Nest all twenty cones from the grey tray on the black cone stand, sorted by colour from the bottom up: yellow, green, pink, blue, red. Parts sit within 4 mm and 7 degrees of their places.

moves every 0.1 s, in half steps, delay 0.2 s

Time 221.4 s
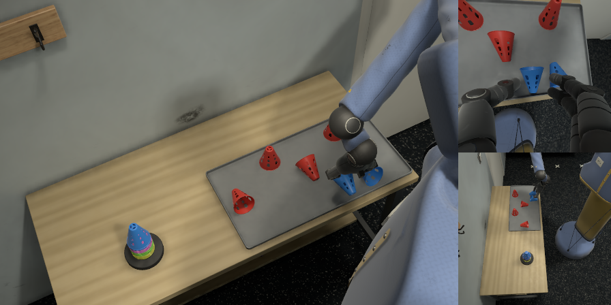C553 R567860495501591541595487527054t500461676i515537678m485537678e625724534

hold
R497516494
R495538491500502500500
R497556492e488524497
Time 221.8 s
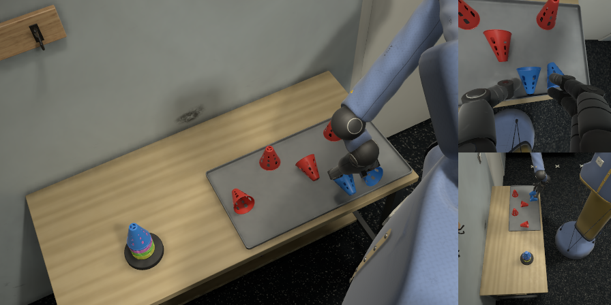C553 R567860496501591541595486527054t500461676i515537678m485537678e625724534

R499562494
R498556496
R499544494
R501536494
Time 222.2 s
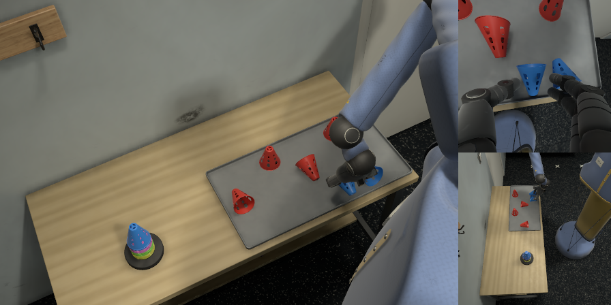C553 R567872495502591542595486526054t500461676i515537678m485537678e621730534

R500530496
R500514498
R500502496
hold
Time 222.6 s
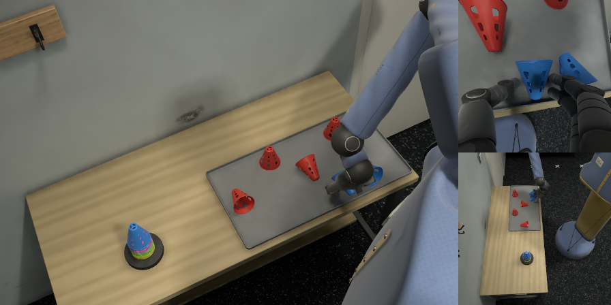C553 R567881495502591542595486526054t500461676i515537678m485537678e619735533

hold
hold
hold
hold
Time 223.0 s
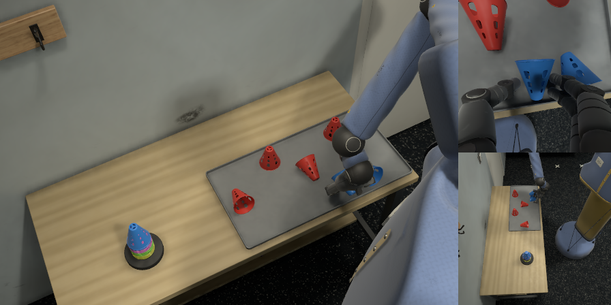C553 R567882495501591541595487526054t500461676i515537678m485537678e620735533

R498494496
hold
hold
hold
Rt500505500i500494499m500496500
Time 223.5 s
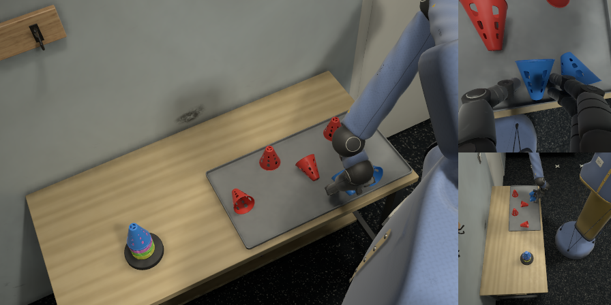C553 R567882495501591541595487526054t500461676i515537678m485537678e620735533

hold
Rm500496500
Rt500505500i500496500m500496500
Rt500499500i500501500m500496500
Rt500499500m500496500
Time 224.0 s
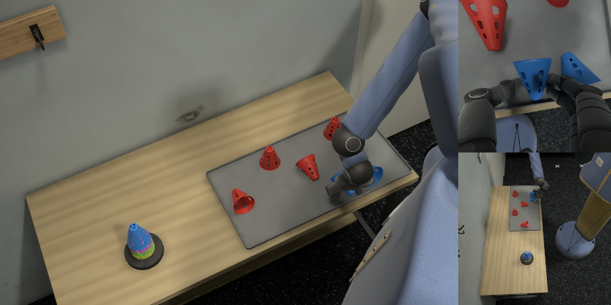C553 R567882495501591541595487526046t500465676i515533678m485534678e620735533

Rm500496501
Rm500496500
Rm500496500
Rm500495500
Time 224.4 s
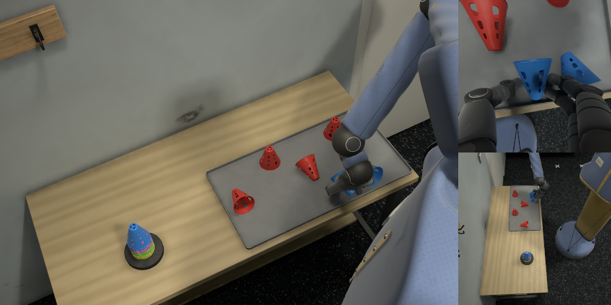C553 R567882495501591541595487526045t500465677i515534678m485530678e620735533

Rm500495500
Rm500495500
Rm500495500
Rm500495500
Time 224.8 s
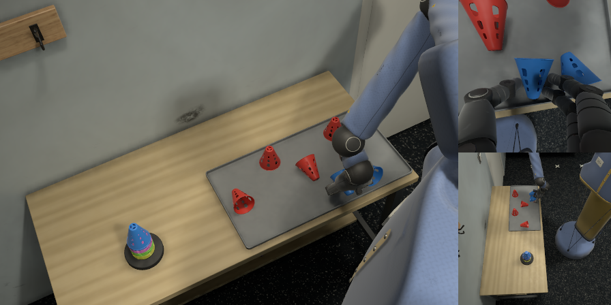C553 R567882495501591541595487526043t500464677i515534678m485525678e620735533

Rt500502500i500499500m500499500
Rt500507499i500496500m500497499
Rt500510498i500493499m500495498
Rt500508498
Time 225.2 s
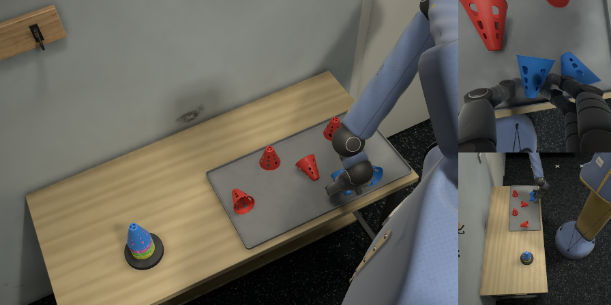C553 R567882495501591541595487526041t500464677i515534678m485521679e620735533

R500486498t500509498i500493499m500492498
R500466498m500492497
R500440496e514470503
R498418496t500509498i500493498m500492497e509458507
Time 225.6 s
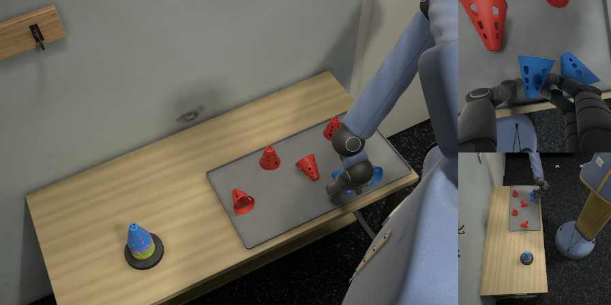C553 R567881495501591541595487526037t500467676i515532678m485521678e620734533

R498416498i500493498e512460505
R498430498
R500454498
R500478498
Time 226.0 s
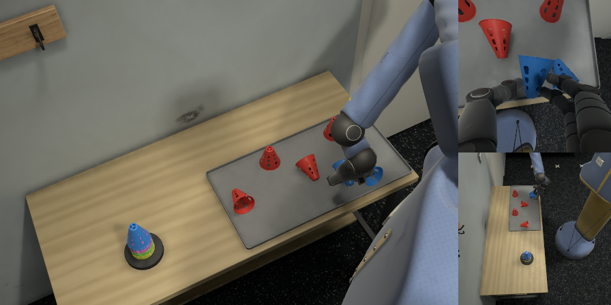C553 R567868494501591541596487527035t500468676i515531678m485520678e623727534

hold
hold
hold
R475486489
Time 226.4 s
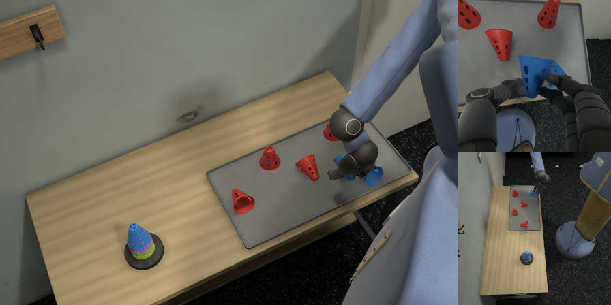C553 R567860495501591541596487527035t500468676i515531678m485520678e623725534

R450476483498500500500
R424468478488504501500
R410466476478508502500
R402466476470508503500
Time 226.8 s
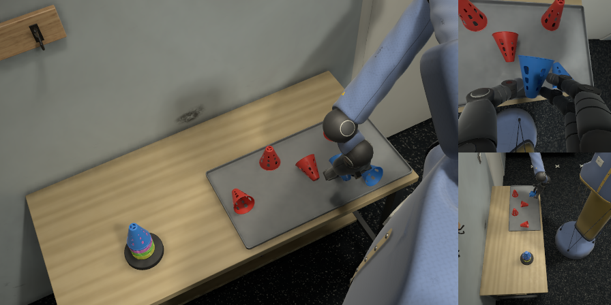C553 R563859494501591541595487527035t500468676i515531678m485520678e616725535

R400468473463508504500e503468506
R400468473461510506500e503468506
R398468475461510506500
R398470475459508506500
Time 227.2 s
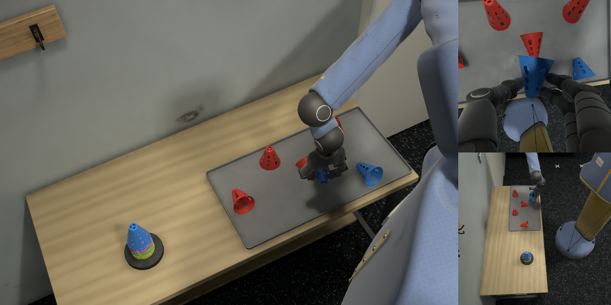C553 R542852488502598521597494523035t500468676i515531678m485520678e610721537

R396470475459508508500
R398472475461510508500
R400474475461510506500e476500501
R398476475461510506500e470504501
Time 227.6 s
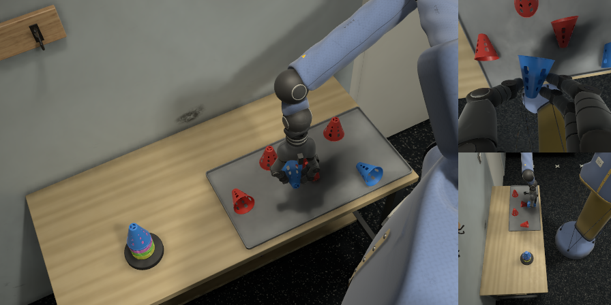C553 R520846482499600493598502517035t500468676i515531678m485520678e606717537

R398476475461510508500e468512499
R398478473461510508500
R402478476461510508500
R398478475461510508500
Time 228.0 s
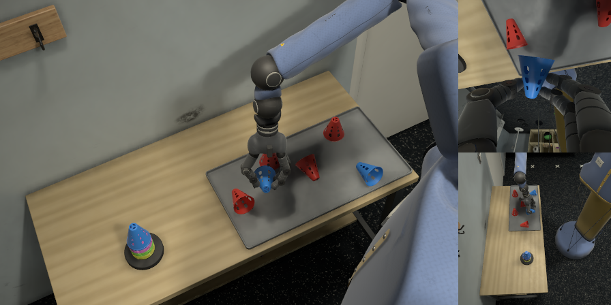C553 R498841476494594466599509508035t500468676i515531678m485520678e598718537

R398480475461510508500
R400484473461510506500
R398482473461510508500
R398484473461510508500
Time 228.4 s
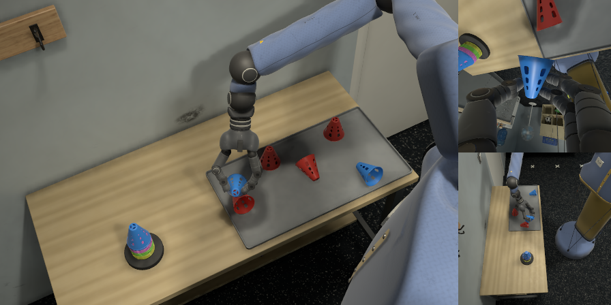C553 R479837470489583445599513499035t500468676i515531678m485520678e587725536

R400486473463510506500
R398488473463512506500
R398488471463512508500
R398490471461512508500
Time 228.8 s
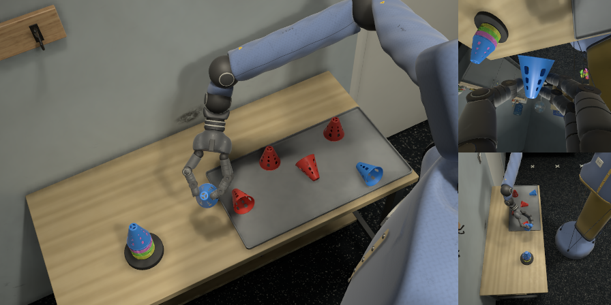C553 R455833464482561423598515488035t500468676i515531678m485520678e574735531

R398492471461512506500
R398498471463512506500
R399500469463512506500
R401506469465510506500
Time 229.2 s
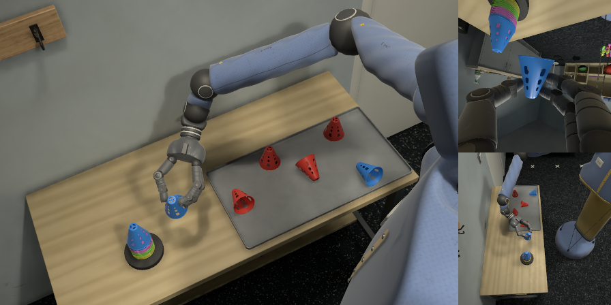C553 R433830458474537411597513477035t500468676i515531678m485520678e561748523

R406512472469510507500
R424516476481508504500
R450516483492506501500
R475506491498504502500
